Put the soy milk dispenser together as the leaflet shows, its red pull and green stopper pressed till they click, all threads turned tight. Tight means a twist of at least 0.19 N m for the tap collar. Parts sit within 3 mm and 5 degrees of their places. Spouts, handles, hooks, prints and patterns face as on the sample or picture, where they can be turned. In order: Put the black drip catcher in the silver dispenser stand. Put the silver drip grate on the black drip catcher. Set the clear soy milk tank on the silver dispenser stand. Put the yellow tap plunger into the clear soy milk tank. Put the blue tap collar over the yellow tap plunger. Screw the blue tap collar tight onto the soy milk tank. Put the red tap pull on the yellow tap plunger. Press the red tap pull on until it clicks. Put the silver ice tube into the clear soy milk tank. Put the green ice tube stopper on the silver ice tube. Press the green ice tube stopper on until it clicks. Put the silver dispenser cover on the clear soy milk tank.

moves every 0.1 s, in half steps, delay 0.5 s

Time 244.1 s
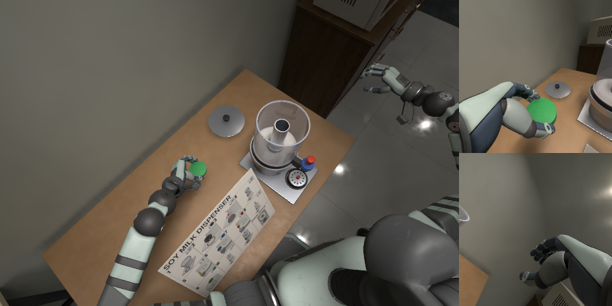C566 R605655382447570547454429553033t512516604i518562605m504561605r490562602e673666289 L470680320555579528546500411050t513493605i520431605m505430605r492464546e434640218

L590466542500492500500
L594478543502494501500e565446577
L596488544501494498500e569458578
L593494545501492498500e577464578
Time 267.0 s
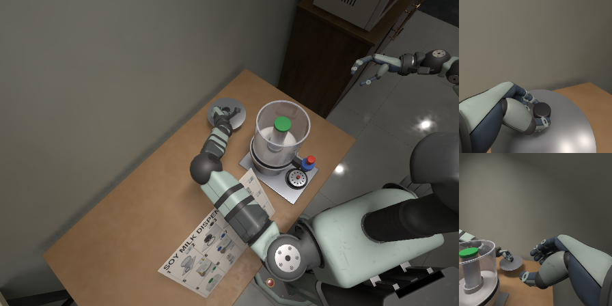C566 R601656387429562468442474577033t512516604i518562605m504561605r490562602e691650327 L490725406545570556578500437015t512481604i513442605m505464556r491466550e478651305

L511390484500524500500
L511392482500524500500
L513392483500524500500
L513392483500524500500
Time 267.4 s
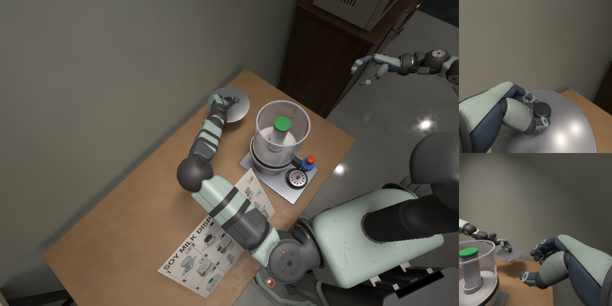C566 R601656387429562468442474577033t512516604i518562605m504561605r490562602e691650327 L493698403555570546564500423016t512481604i513442605m505463554r491465548e474637297

L516394480500524500500
L522396475500526500500
L531404465500528500500
L542414456500528500500
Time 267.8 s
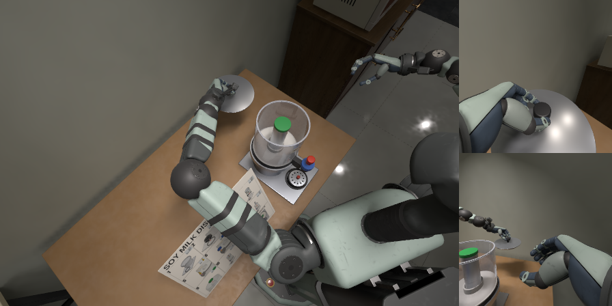C566 R601656387429562468442474577033t512516604i518562605m504561605r490562602e691650327 L496678400562570536551500414016t512481604i513442605m505463553r491464547e475627290

L552430442500530500500
L563448432500530500500
L569468426501528498500
L572484422500526500500e485496465
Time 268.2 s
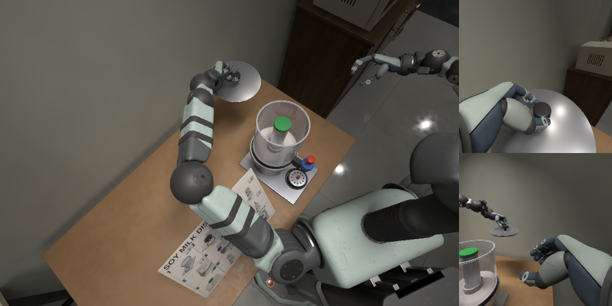C566 R601656387429562468442474577033t512516604i518562605m504561605r490562602e691650327 L501656394568570523533500406016t512481604i513442605m505463553r491464547e478619286

L572498422500526500500e484500467
L570508422500526500500
L569520424500524500500
L566530429500524500500
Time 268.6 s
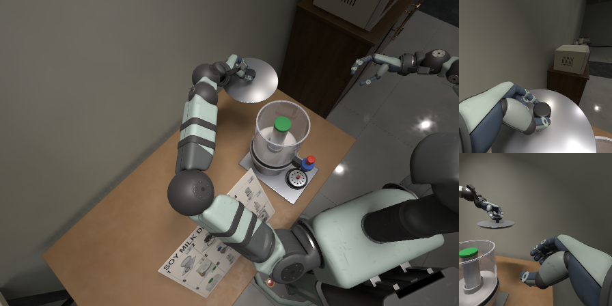C566 R601656387429562468442474577033t512516604i518562605m504561605r490562602e691650327 L515644380571569508511500401016t512481604i513442605m505463553r491464547e477614278

L551540446501522498500
L531542465501516498500t503483496m500499499
L513534485500508500500
L502522494
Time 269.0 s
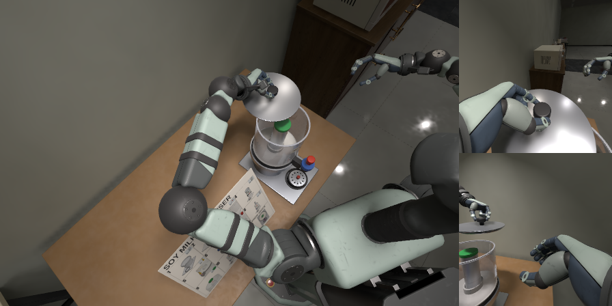C566 R601656387429562468442474577033t512516604i518562605m504561605r490562602e691650327 L531646363571570495493500400016t512481604i513442605m505463553r491464547e474614270

L499510498500502500500
hold
hold
hold
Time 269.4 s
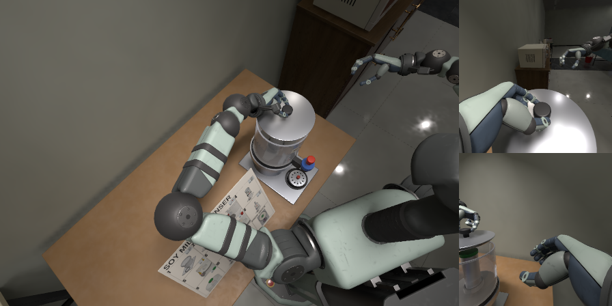C566 R601656387429562468442474577033t512516604i518562605m504561605r490562602e691650327 L539654355571569487481500402016t513481604i513442605m505462553r491464547e472616270

hold
L499500498
L499504498498500499500
L499508498
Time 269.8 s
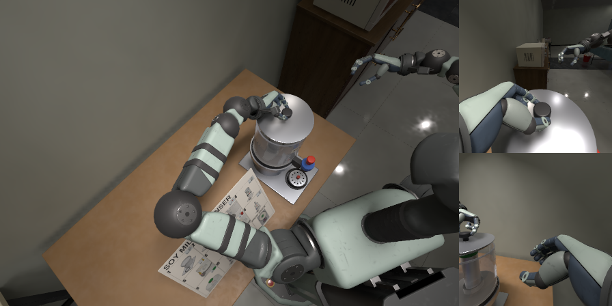C566 R601656387429562468442474577033t512516604i518562605m504561605r490562602e691650327 L539656355570570486480500402016t513481605i513442605m505462552r491464547e472617270

L498510499499500498500
L498510499
L496510499
L499508498498500499500
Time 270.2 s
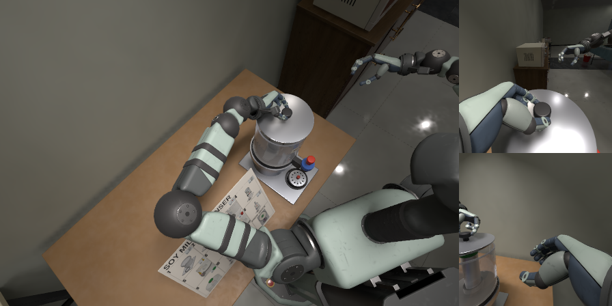C566 R601656387429562468442474577033t512516604i518562605m504561605r490562602e691650327 L539657355571569485480500402016t513481605i513442605m505462552r491464547e472617271

L499508498
L499510498
L499510498
L499508498
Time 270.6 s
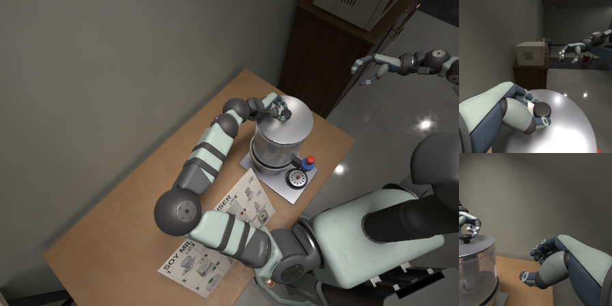C566 R601656387429562468442474577033t512516604i518562605m504561605r490562602e691650327 L538659356571568485480499402016t513481605i513442605m505462552r491464547e471618272

L499508498
L499508498
L499508498
L499510496
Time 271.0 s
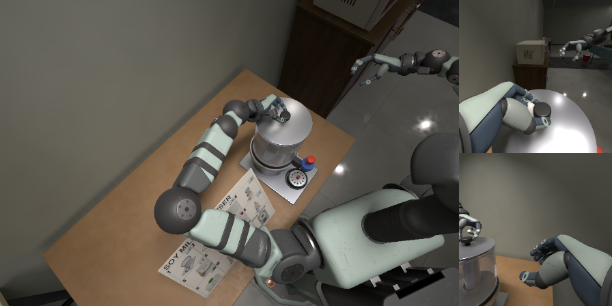C566 R601656387429562468442474577033t512516604i518562605m504561605r490562602e691650327 L538662356571568484480498402016t513481605i513442605m505462552r491464547e471618272

L499512496
L499498498500500500500
hold
hold
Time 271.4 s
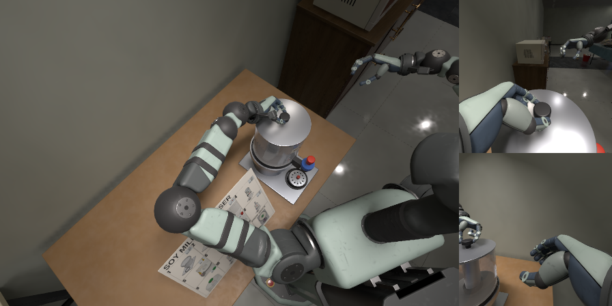C566 R601656387429562468442474577033t512516604i518562605m504561605r490562602e691650327 L538664356571568484480498402017t513481605i513442605m505462552r491464547e471619273

hold
hold
hold
L501500496t501485496i501514496
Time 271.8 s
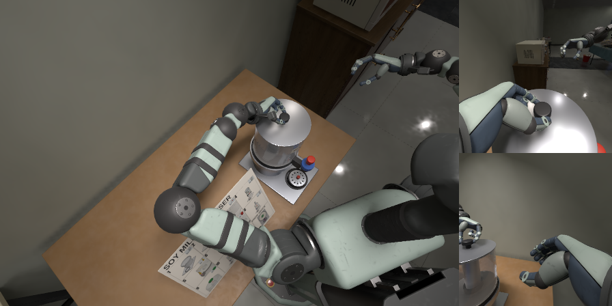C566 R601656387429562468442474577033t512516604i518562605m504561605r490562602e691650327 L538664356572568485480499402017t513481605i513442605m505462552r491464547e471619273

Lt500494499i500506499
Lt500501500i501500500
Li501499500
hold
Lt500501500i500499500
Lt500502500i500498500
Lt500506500i500494500m500501502r500501502
Lt500507500i500491500m500501505r500501504
Li499493500r500501504
Lt499503500i499497500m500500505r500501505
Lm500500505r500501504
Lr500501504
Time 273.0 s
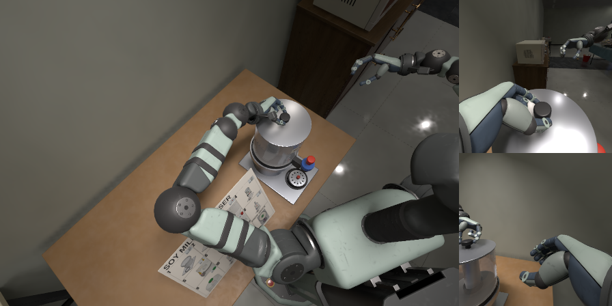C566 R601656387429562468442474577033t512516604i518562605m504561605r490562602e691650327 L538664356571568485480499402021t513484605i513439605m505462552r491464547e471619273

Lm500500503r500500502
Lt500499500
hold
hold
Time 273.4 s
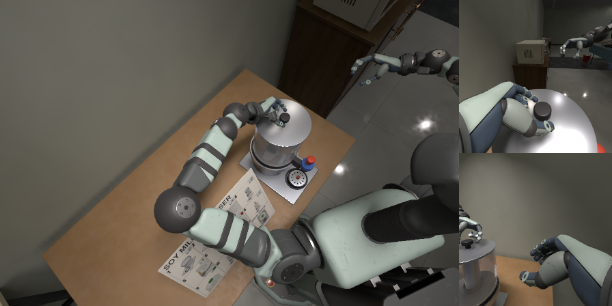C566 R601656387429562468442474577033t512516604i518562605m504561605r490562602e691650327 L538664356571568485480499402031t513491605i512432605m505463559r491466553e471619273

hold
L499496498
L488470499
L472438503
L455420506
L440418508
L437428511
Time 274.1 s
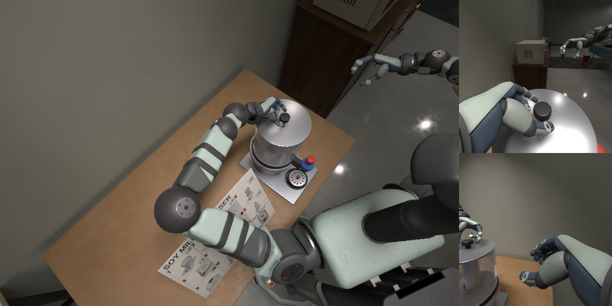C566 R601656387429562468442474577033t512516604i518562605m504561605r490562602e691650327 L538664356571568485480499402030t513490605i512432605m505463562r491466555e471619273

L443442511
L465464505
L487486501
hold
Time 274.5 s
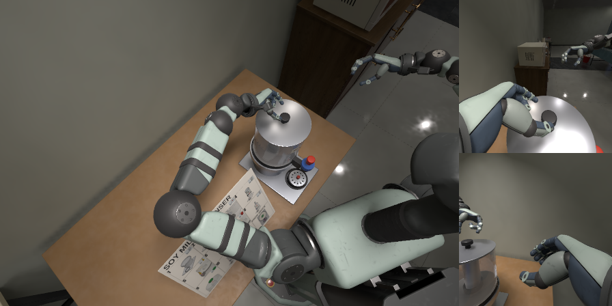C566 R601656387429562468442474577033t512516604i518562605m504561605r490562602e691650327 L529649358572568485480499402030t513490605i512432605m505463562r491466555e472616269

hold
hold
hold
hold
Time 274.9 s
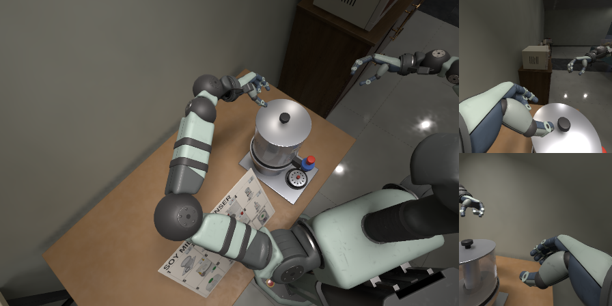C566 R601656387429562468442474577033t512516604i518562605m504561605r490562602e691650327 L521640360572568485480499402030t513490605i512432605m505463562r491466555e473615269

L499498496
L501500496
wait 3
L499498498
hold
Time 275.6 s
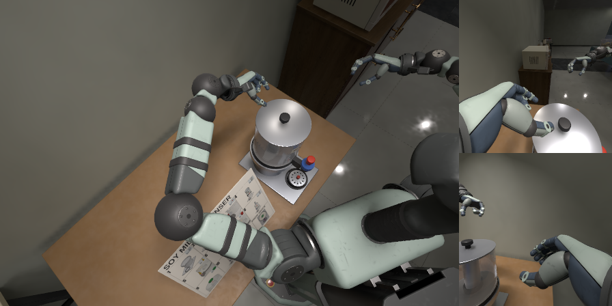C566 R601656387429562468442474577033t512516604i518562605m504561605r490562602e691650327 L521641360572568485480499402030t513490605i512432605m505463562r491466555e473615269

hold
hold
hold
hold
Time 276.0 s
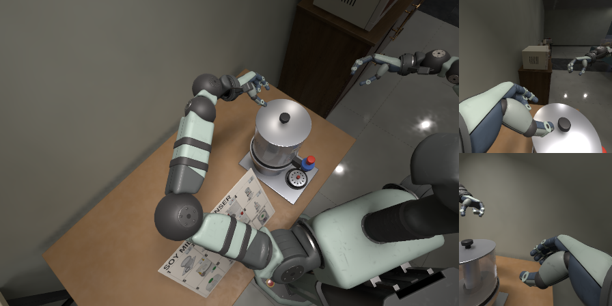C566 R601656387429562468442474577033t512516604i518562605m504561605r490562602e691650327 L521641360572568485480499402030t513490605i512432605m505463562r491466555e473615269

hold
hold
hold
hold
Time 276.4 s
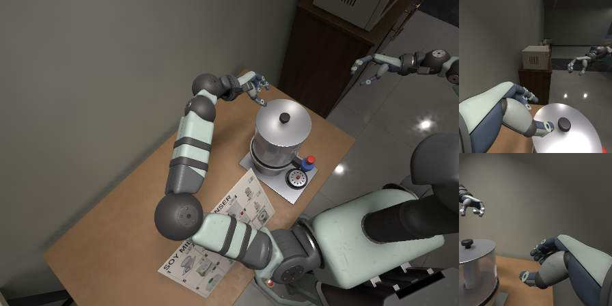C566 R601656387429562468442474577033t512516604i518562605m504561605r490562602e691650327 L521641360572568485480499402030t513490605i512432605m505463562r491466555e473615269

done
